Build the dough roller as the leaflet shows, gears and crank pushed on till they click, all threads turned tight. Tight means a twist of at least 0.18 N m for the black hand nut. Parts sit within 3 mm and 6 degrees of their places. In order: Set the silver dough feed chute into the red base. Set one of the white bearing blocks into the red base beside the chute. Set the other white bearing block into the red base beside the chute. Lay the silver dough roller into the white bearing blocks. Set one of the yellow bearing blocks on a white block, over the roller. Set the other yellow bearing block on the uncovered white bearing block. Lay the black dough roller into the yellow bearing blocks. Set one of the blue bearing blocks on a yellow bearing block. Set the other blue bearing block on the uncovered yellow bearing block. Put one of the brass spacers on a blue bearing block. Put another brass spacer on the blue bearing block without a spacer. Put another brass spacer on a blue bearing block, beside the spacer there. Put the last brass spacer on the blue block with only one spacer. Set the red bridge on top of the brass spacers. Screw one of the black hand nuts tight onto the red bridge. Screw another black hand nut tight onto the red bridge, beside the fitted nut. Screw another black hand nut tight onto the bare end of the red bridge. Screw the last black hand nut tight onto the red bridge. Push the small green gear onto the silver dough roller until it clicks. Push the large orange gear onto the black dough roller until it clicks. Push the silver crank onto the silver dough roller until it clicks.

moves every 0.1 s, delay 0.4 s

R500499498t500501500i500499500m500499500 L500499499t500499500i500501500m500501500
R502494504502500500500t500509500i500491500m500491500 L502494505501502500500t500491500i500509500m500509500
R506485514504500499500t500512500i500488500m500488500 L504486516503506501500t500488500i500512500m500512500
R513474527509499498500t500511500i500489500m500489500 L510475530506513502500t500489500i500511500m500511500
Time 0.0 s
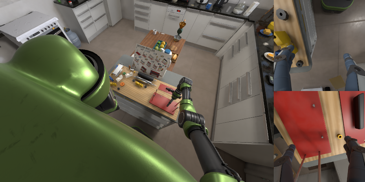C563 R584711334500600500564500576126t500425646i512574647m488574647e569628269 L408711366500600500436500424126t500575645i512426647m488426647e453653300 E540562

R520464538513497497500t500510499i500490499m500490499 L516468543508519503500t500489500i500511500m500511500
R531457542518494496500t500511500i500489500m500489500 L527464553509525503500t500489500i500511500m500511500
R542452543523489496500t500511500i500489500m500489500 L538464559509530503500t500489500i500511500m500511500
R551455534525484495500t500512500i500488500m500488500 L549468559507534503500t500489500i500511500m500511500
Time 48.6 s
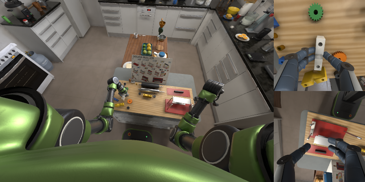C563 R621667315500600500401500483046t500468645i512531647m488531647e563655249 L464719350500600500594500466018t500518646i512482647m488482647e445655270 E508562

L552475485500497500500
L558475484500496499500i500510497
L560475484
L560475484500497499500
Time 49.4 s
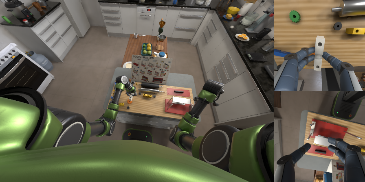C563 R621667315500600500401500483046t500468645i512531647m488531647e563655249 L488704344500600500595500470015t500515645i512483646m488483646e448656266 E508562

L559475484
L560475484500498499500
L560475484500498499500
L559476484500498499500
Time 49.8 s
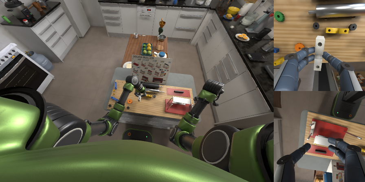C563 R621667315500600500401500483046t500468645i512531647m488531647e563655249 L508696339500600501596500473015t500515645i512483646m488483646e452655267 E508562

L559476484499497499500
L559475484
L559474484500497499500
L559475484500497500500
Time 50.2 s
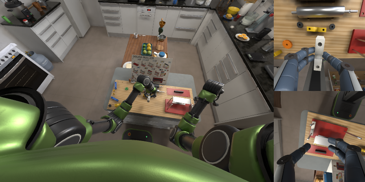C563 R621667315500600500401500483046t500468645i512531647m488531647e562655249 L529688334500600501597500475015t500515645i512483646m488483646e459653271 E508562

L557476484500497500500
L552478485500497500500
L538489489
L523499493500498499500
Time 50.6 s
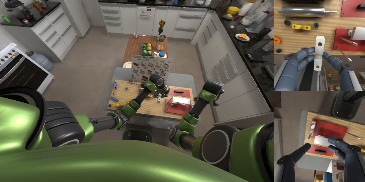C563 R621667315500600500401500483046t500468645i512531647m488531647e562655249 L550680329500600500598500479015t500515645i512483646m488483646e470650276 E508562

L508505496
hold
hold
L499499499
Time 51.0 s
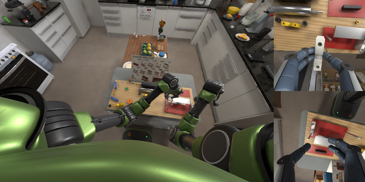C563 R620667315500600500401500483046t500468645i512531647m488531647e562655249 L566674325499600500598501482015t500515645i512483646m488483646e482644279 E508562

hold
hold
hold
hold
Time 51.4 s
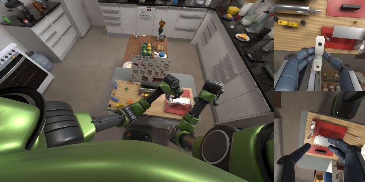C563 R620667315500600500401500483046t500468645i512531647m488531647e562655249 L568676324500600500598500482015t500515645i512483646m488483646e483644278 E508562

hold
hold
L498499499
L498499499
hold
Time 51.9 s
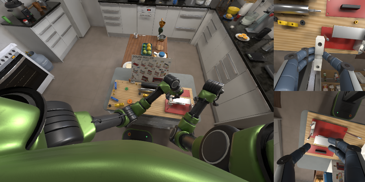C563 R620667315500600500401500483046t500468645i512531647m488531647e562655249 L568676324500600500598500482015t500515645i512483646m488483646e483644279 E508562

hold
L507499497501500501500
L515499496502500502500
L520499495502500503500
L517501495
L511502496
L504505498t500490496i500511496
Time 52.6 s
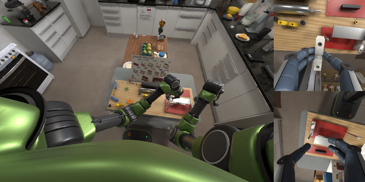C563 R620667315500600500401500483046t500468645i512531647m488531647e562655249 L569676324499600500598501482015t500515645i512483646m488483646e483644279 E508562

L500507499501500500500
L498510499
L498514499
L499515499
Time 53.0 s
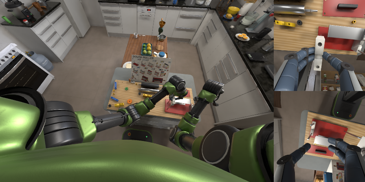C563 R620667315500600500401500483046t500468645i512531647m488531647e562655249 L575677323497600501598503482015t500515645i512483646m488483646e488641279 E508562

L499512499
hold
hold
hold
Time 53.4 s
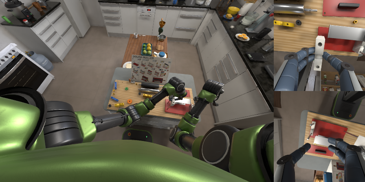C563 R620667315500600500401500483046t500468645i512531647m488531647e562655249 L575680323497600502598504482015t500515645i512483646m488483646e488641279 E508562

hold
L498510499
L498521499
L498536499
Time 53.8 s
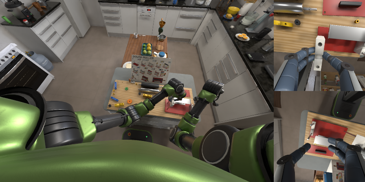C563 R620667315500600500401500483046t500468645i512531647m488531647e562655249 L575683323497600502598504482015t500515645i512483646m488483646e487641278 E508562

L499544499
L499549499
L499549499
L498544499
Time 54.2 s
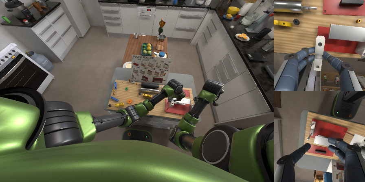C563 R620667315500600500401500483046t500468645i512531647m488531647e562655249 L575687323497600502598504482015t500515645i512483646m488483646e487642278 E508562

L498536499
L499525499
L499517499
L499511499
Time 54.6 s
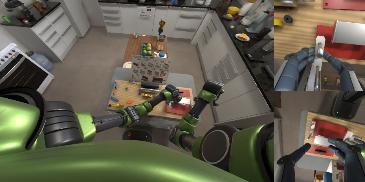C563 R620667315500600500401500483046t500468645i512531647m488531647e562655249 L575704323496600502598504482015t500515645i512483646m488483646e487642278 E508562

L499508499
L499505499
hold
hold
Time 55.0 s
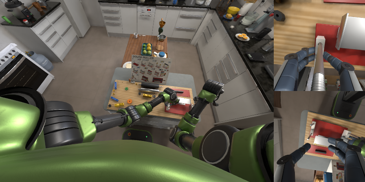C563 R620667315500600500401500483046t500468645i512531647m488531647e562655249 L575713323496600502598504482015t500515645i512483646m488483646e487641279 E508562

hold
Rt500498500i500502500m500502500 Lt500495498i500505498m500505498
L499499499t500500501i500501500m500501500
Lt500501500i500498500m500498500
L498498499t500503500i500497500m500497500
L498492499t500503499i500496500m500496500
R497499500 L496482499500499500500t500509500i500493500m500493500
R488499504 L490469499500494500500i500495500m500495500
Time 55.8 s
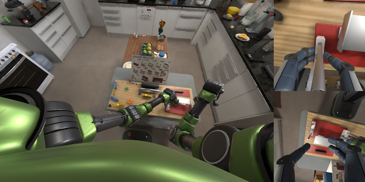C563 R620667315500600500401500483049t500466645i512532647m488532647e562656249 L575715323497600502598504482017t500517645i512483646m488483646e488641279 E508562

R476500510 L480459499500489500500
R460503519500498500500 L468452500500485499500i500498500
R449507525501495499500 L458450502500483499500
R442512529501487498500 L450453503499482500500
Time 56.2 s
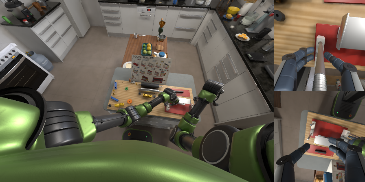C563 R620667315500600500401500483049t500466645i512533647m488533647e562655249 L575712323497600502598504483028t500523645i512477646m488477646e487642278 E508562

R441516531501480497500 L445458504499482500500
R441519532502475497500 L441464505499483500500
R442521531502474498500 L439468505500484500500
R443523531502474498500 L437472506500484501500
